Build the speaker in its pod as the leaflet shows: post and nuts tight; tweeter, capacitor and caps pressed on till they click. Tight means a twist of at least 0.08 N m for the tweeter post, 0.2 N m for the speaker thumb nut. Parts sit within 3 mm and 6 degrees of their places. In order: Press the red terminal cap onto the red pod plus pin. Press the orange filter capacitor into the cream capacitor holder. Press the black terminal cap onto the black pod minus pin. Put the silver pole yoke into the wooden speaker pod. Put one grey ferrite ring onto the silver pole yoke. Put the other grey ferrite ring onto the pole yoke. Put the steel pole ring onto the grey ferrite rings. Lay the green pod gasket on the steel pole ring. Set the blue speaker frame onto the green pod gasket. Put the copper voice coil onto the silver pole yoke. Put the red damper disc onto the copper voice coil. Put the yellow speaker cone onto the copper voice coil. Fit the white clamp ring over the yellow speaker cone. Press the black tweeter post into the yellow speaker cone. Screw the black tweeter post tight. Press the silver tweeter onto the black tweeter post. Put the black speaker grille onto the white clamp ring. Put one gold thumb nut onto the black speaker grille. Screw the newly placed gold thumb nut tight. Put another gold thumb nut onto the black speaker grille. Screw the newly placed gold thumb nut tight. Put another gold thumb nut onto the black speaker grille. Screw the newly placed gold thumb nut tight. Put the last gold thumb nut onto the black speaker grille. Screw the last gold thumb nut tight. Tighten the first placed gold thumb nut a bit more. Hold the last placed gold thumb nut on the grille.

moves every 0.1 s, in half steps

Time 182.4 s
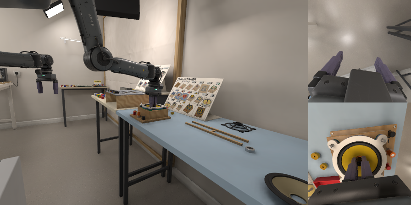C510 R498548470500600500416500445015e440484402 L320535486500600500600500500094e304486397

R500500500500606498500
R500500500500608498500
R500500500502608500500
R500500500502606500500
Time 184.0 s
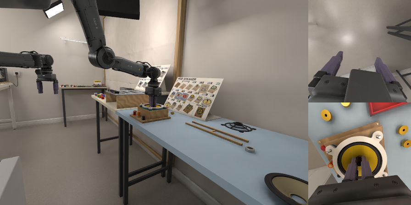C510 R498548470501600500592499539015e437480420 L320535486500600500600500500094e304486397

R500500500500606500500e500500498
R500500500500606500500e503502496
R500500500500496500500e500500500
hold
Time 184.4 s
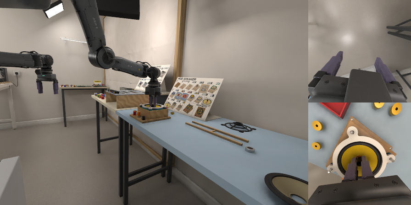C510 R498548470501600500600499493015e437480420 L320535486500600500600500500094e304486397

hold
hold
hold
R498500500500534500500e500502498
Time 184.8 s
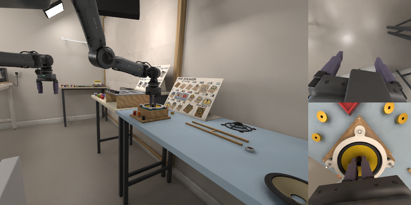C510 R498548470501600500600499500015e437479420 L320535486500600500600500500094e304486397

R498500500500572500500e500500502
R498500500502584500500e497498504
R498500500502586500500e498498502
R498500500500586500500e502500498
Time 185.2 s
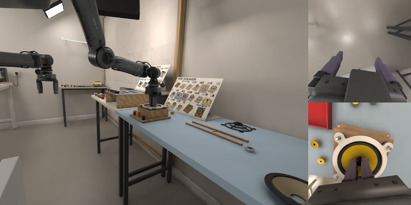C510 R498548469501600500578500438015e437479420 L320535486500600500600500500094e304486397

R500500500500586500500e503500496
R500500502500586500500e499498504
R500500502500582500500
R500500502502562500500e494492523
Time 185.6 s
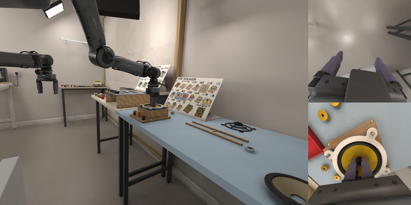C510 R498548470501600500527500404015e437478422 L320535486500600500600500500094e304486397

R498500500502538500510
R498500500500518500508
hold
hold
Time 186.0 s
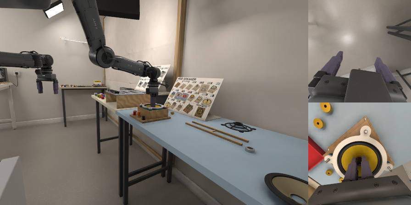C510 R498548470501600500516500401018e436478424 L320535486500600500600500500094e304486397

hold
hold
R500498500
R502486500e514504486
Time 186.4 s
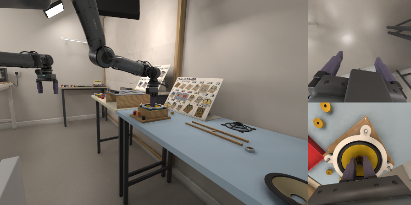C510 R498548470501600500516500401023e436478424 L320535486500600500600500500094e304486397

R504470499500500500523e533508469
R510458491500496500500e560510445
R517452485500488500500e575508423
R535462459498472498500e558508416
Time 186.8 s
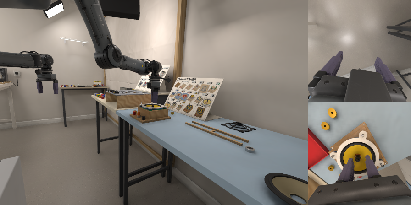C510 R501538467502600500523499403041e448480412 L320535486500600500600500500094e304486397

R555476436494456497500e527510423
R567486424494446497500e510508439
R574490421495442495500e503506456
R578492420493442495500
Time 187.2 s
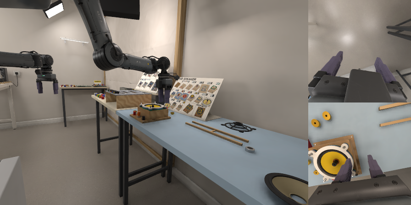C510 R514535452506600497556494417046e452482398 L320535486500600500600500500094e304486397

R576494419493442495500
R576494419491442494500
R574494419491442494500
R576494419490442496500
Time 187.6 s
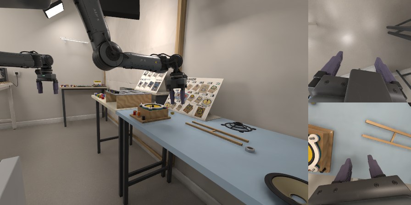C510 R534534432512599494589487456046e453482393 L320535486500600500600500500094e304486397

R574494419488444496500
R576492421487444496500
R576492419486442498500
R576492419486442498500
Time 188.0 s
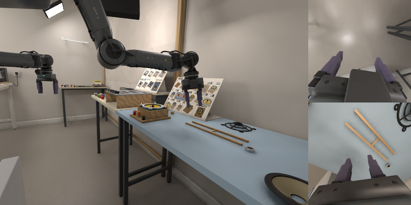C510 R551532414517598490599483500046e457480391 L320535486500600500600500500094e304486397

R574492419486444498500
R574492421486444498500
R576492419484444499500
R576492419482444499500
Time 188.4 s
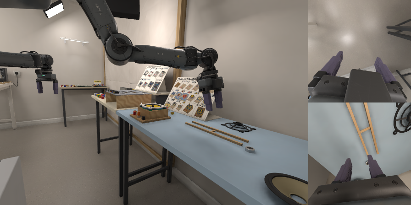C510 R566531398522597488591485539046e466477387 L320535486500600500600500500094e304486397

R576492419482444499500
R574494421484446501500
R571492425484448501500
R561492437484456499500
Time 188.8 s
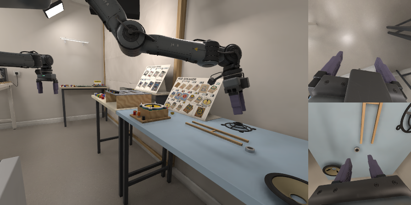C510 R584529379527595485563495577046e478468381 L320535486500600500600500500094e304486397

R547494449486464500500
R530498464492476501500
R518498479496486499500
R508498491498494500500
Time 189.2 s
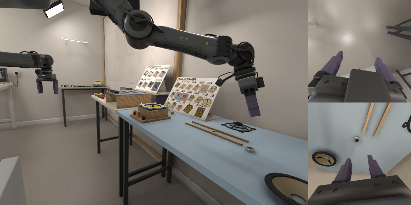C510 R590528372530594484549499587046e485462377 L320535486500600500600500500094e304486397

hold
hold
hold
R500508500e501506494 L500508500e500508500
R500524500e503520494 L500522500e500522500
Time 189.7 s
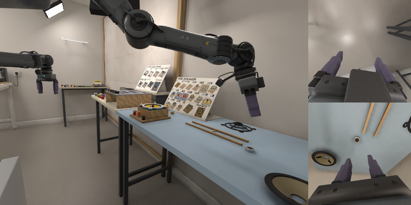C510 R590529372530594484549500587046e485462377 L320536486500600500600500500094e304487397

R500538500e502534498 L500536498e500536500
R500546500e502540500 L500548500e500542500
R500548500e502540500 L500550500e500542500
R500546500e502540500 L500546500e500540500
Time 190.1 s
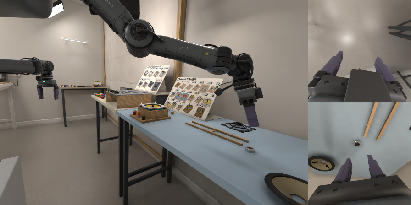C510 R590539372530594484549500587046e486470377 L320546486500600500600500499094e304495397

R500540500e500540500 L500540500e500540500
R500538500e500540500 L500538500e500540500
R500540500e500540500 L500538500e500540500
R500542500e500540500 L500540500e500540500
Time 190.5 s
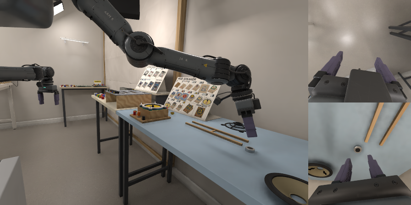C510 R590548372530594484549500587046e486479377 L320555486500600500600500500094e304504397

R500538500e500540500 L500538500e500540500
R500528500e498542500 L500530500e500540500
R500514500e496530499 L500514500e500528500
hold
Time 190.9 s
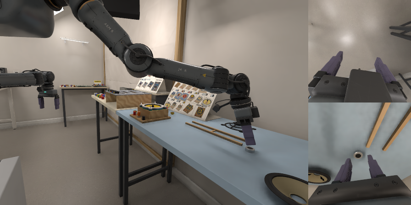C510 R590555372530594484549500587046e485488376 L320561486500600500600500500094e304512397

hold
hold
hold
R500510498
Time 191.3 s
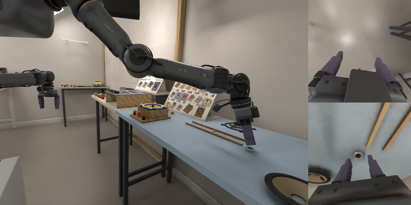C510 R590555372530594484549500587046e485487376 L320561486500600500600500500094e304512397

R501522494498500500500
R501528494
R501530496500502500500
R500524498
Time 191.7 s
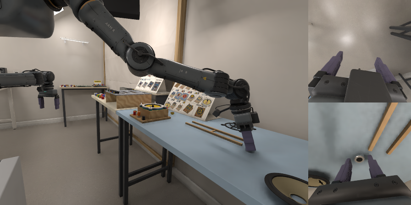C510 R591559371530594483550500587046e487486377 L320561486500600500600500500094e304512397

R500514500
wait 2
R500500500500500500460
R500500500500500500460
R500500500500500500460
